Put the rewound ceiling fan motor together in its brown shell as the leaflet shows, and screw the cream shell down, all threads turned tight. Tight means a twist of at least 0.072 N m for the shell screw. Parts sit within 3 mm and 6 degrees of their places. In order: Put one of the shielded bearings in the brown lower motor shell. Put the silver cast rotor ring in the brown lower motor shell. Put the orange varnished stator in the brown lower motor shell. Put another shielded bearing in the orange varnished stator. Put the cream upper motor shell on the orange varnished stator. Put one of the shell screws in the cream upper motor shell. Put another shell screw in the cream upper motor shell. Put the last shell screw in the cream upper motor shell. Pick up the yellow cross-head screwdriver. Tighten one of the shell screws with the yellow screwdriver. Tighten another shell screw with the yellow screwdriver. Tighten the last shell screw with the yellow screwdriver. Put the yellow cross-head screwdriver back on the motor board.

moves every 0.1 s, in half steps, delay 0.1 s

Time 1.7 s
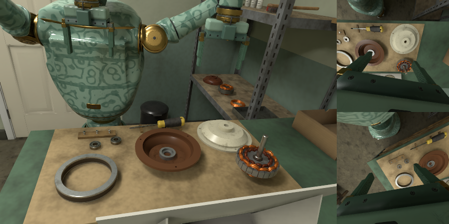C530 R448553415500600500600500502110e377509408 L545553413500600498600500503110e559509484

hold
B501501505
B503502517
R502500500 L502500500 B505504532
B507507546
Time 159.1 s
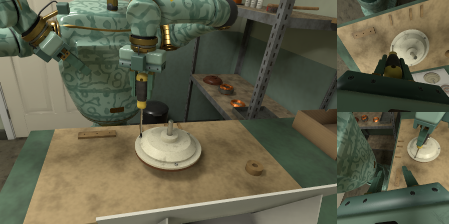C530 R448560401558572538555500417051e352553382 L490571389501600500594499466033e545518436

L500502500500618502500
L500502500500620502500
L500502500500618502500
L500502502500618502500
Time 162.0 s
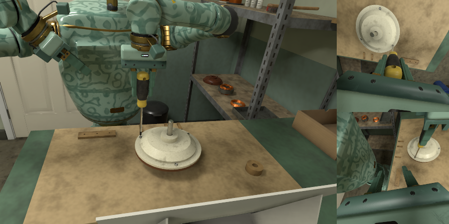C530 R448560400558572538555500417051e352553382 L490570389500600500405500468033e546522434

L502498502500384500500
L500498502500386500500
L500496502500386500500
L500496502500386500500e472448521
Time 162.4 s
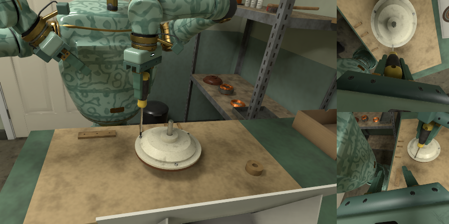C530 R448560400558572538555500417051e352553382 L491570389500600500466499406033e544512438

L500498502500384500500
L500498502500386500500e482474511
L500498502500386500500e496494501
L500498502500386500500e502502498
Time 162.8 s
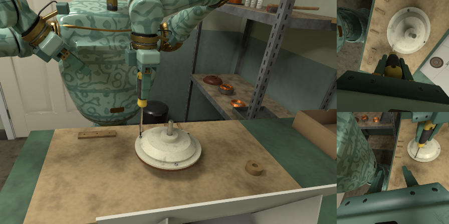C530 R448560401558572538555500417051e352553382 L490570389500600500551500414033e538503442

L500498502500384500500e502504498
L500500502500384500500e502504498
L500498500500384500500e498498500
L498498502500384500500e496498499
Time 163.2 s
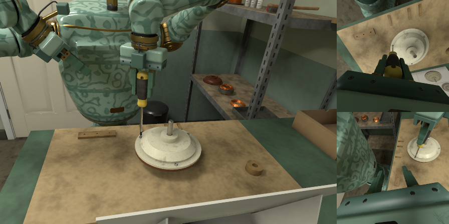C530 R448560400558572538555500417051e352552382 L490570389500600500600500496033e538503442

L498498502500384500500e500502498
L500500500500390500500e500502498
L500504500500418500500e498500500
L500508502498452500500e503508494
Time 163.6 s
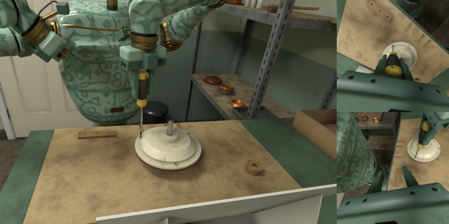C530 R448560400558572538555500417051e352553382 L490570389500600500570500572033e538503442

L500508502498492500500e512516492
L500506502500528500500e514522490
L500506502500568500500
L500504500500598500500
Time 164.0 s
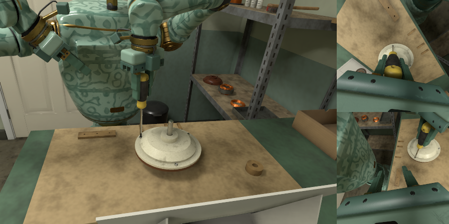C530 R448560401558572538555500417051e352553382 L490571389500600499572501569033e541508440

L500504500500610500500
L502504500500612500500
L502504500500614500500
L502504500500612502500
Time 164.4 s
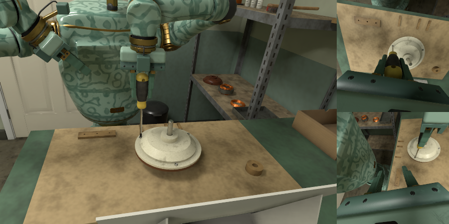C530 R448560401558572538555500417051e352553382 L490571389500600500600500493033e545518436

L500502500500614502500
L500502500500614500500
L500502500500612500500
L500502500500612502500
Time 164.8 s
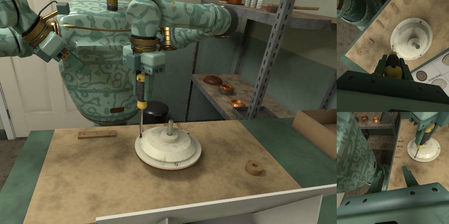C530 R448560400558572538555500417051e352553382 L491571389500600500568500427033e547525433

L500502502500612502500
L498502502500612502500
L498502502500612502500
L498502500500614502500
